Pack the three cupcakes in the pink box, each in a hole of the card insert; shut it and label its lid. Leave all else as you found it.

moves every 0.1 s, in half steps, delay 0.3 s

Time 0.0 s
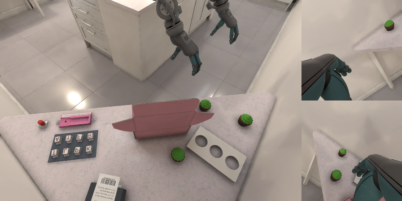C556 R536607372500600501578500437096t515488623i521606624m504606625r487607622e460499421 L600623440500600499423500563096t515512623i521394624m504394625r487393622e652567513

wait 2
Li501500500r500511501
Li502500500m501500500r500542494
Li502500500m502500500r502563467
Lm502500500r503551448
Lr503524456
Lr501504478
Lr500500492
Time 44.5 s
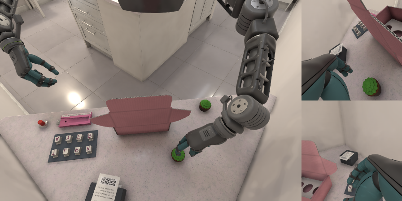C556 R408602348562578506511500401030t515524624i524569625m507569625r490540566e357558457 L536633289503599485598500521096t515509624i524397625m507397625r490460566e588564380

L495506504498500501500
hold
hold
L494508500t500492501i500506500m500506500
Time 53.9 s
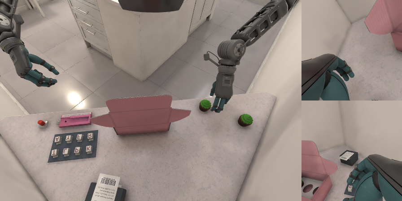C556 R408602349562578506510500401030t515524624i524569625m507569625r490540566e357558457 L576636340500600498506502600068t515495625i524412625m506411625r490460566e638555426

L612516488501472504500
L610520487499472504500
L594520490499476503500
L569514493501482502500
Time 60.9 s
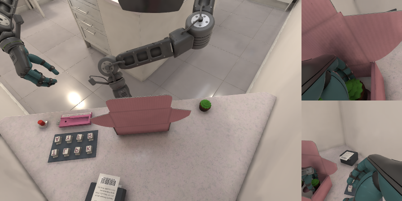C556 R408602349562578506510500401030t515524624i524569625m507569625r490540566e357558457 L471645330495600497441500581047t515485624i523424626m507423625r490459561e544577380

L499524498e497520510
L500514500
hold
hold
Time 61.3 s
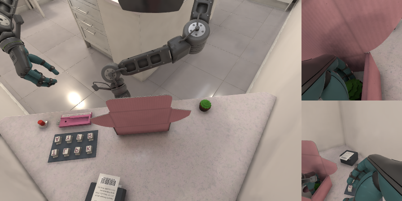C556 R408602349562578506510500401030t515524624i524569625m507569625r490540566e357558457 L471653330495600496441500581047t515485624i523424626m507423625r490459561e543586383

hold
L501500502t501497500
Lt500499500i500501500m500501500
Lt500501500i500499500m500499500
Lt500503500i500496500m500496500
Lt500505500i500494500m500494500
Lt500510500i500489500m500490500r500501502
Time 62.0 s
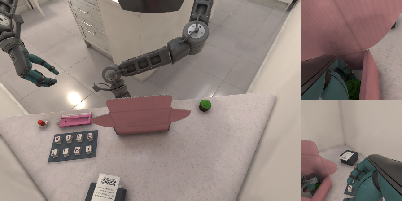C556 R408602349562578506510500401030t515524624i524569625m507569625r490540566e357558457 L471654330495600496441500581047t515486624i523424626m507423625r490459561e543587384

Lt500507500r500501504
Lr500501504
Lr500500503
hold
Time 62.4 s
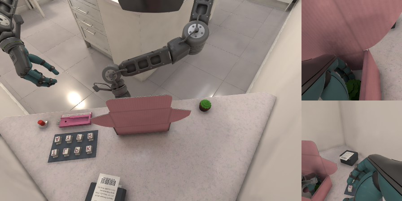C556 R408602349562578506510500401030t515524624i524569625m507569625r490540566e357558457 L471654330495600496441500581059t515491624i523417626m507417626r490459561e543587384

L500498500
L500484500
L500464500
L500442500
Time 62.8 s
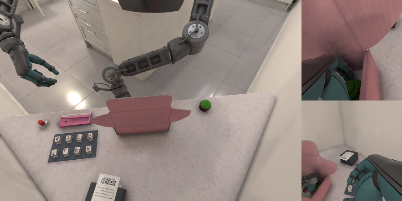C556 R408602349562578506510500401030t515524624i524569625m507569625r490540566e357558457 L471654330495600496441500581069t515495624i523411626m507412625r490460565e543587384

L502426506
L520422514
L543428521502500499500e559470479
L573456527e581482484
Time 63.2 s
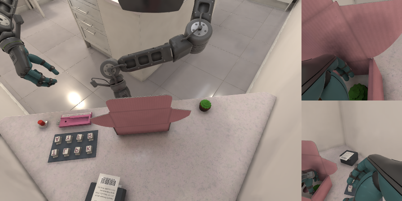C556 R408602349562578506510500401030t515524624i524569625m507569625r490540566e357558457 L471645331494600496441500581069t515495624i523411626m507412625r490460566e545585383

L593484529501502497500e597496493
L602500532e604500502
L604502529503502497500
L604502525
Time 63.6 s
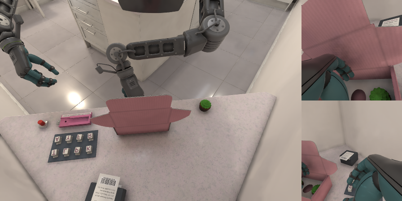C556 R408602348562578506510500401030t515524624i524569625m507569625r490540566e357558457 L483633335495600496442500581069t515495624i523411626m507412625r490460566e556580379

L605502522
L605504522502502499500e602492530
L603506523503502497500e597486534
L603508521e595486541
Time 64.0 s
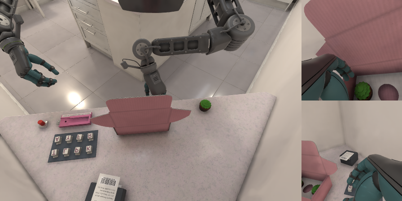C556 R408602348562578506510500401030t515524624i524569625m507569625r490540566e357558457 L505633341496600497443500582069t515495624i523411626m507412625r490460566e579580381

L602510524e591488549
L604514525501502497500e590488557
L602516526e586484563
L602518524501502497500
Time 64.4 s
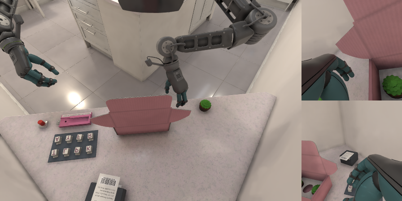C556 R408602348562578506510500401030t515524624i524569625m507569625r490540566e357558457 L527634346497600498444500583069t515495624i523411626m507412625r490460566e600578388

L602520524
L600522524502502499500
L595522522502502499500
L576518516
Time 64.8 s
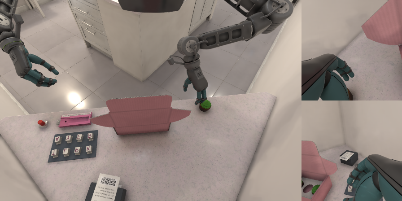C556 R408602348562578506510500401030t515524624i524569625m507569625r490540566e357558457 L550638351499600498445501583069t515495624i523411626m507412625r490460566e619575402

L550512510501500497500
L525506504
hold
L500500500
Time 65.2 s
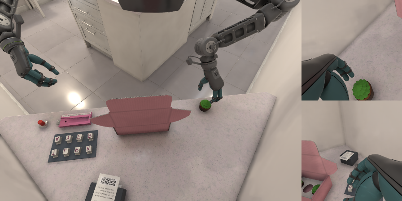C556 R408602349562578506510500401030t515524624i524569625m507569625r490540566e357558457 L568642355499600499446500584069t515495624i523411626m507412625r490460566e632571418

hold
L499502498t500501501i500498500m500498500
L497512484
L495526472t500501500e488506477
L494540470
L495550479
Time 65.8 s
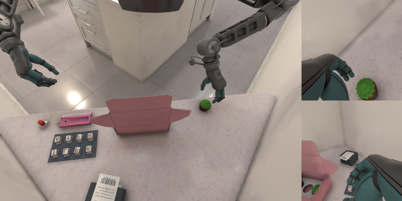C556 R408602349562578506510500401030t515524624i524569625m507569625r490540566e357558457 L570643356500600500446500584069t515496624i523411626m507412625r490460566e633571420

L496550489
L499542498
L502524499
hold
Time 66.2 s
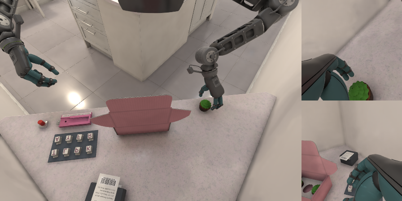C556 R408602348562578506510500401030t515524624i524569625m507569625r490540566e357558457 L569650350500600500446500584072t515497624i524410626m507410625r490460566e630573415

hold
hold
Lt500487500i500510500m500512500
hold
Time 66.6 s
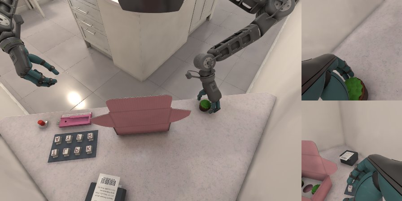C556 R408602349562578506510500401030t515524624i524569625m507569625r490540566e357558457 L569656350500600500446500584072t515497624i524410626m507410625r490460566e629576414

Lt500488500i500510500m500512500
Li500511500m500509500
Lt500501500i500505500m500501500
Lt500497500i500499500m500501499r500500499
Lt500495500r500500497
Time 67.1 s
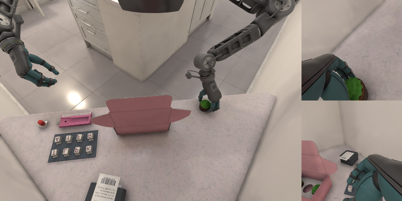C556 R408602349562578506510500401030t515524624i524569625m507569625r490540566e357558457 L569656350500600500446500584052t515487624i523419626m507420626r490460566e629576414

L500498500t500493499i500500499m499503499
L500492500i500503499r500500497
L500486500r500499498
L496472499i500502500
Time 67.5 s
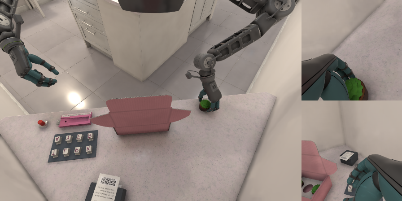C556 R408602349562578506510500401030t515524624i524569625m507569625r490540566e357558457 L569656350500600500446500584051t515487625i524421626m507421626r490460564e629576414

L487452498
L464440494
L432442488e468494452
L409448481e448500431
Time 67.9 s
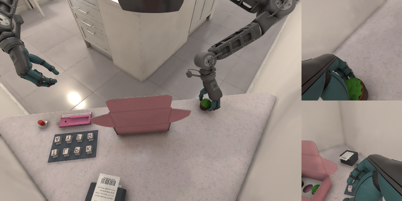C556 R408602349562578506510500401030t515524624i524569625m507569625r490540566e357558457 L568653350500600500446500584049t515486624i524422625m506421625r490459561e629575415

L402450479e439504428
L402450481e433502430
L402452481
L400454482
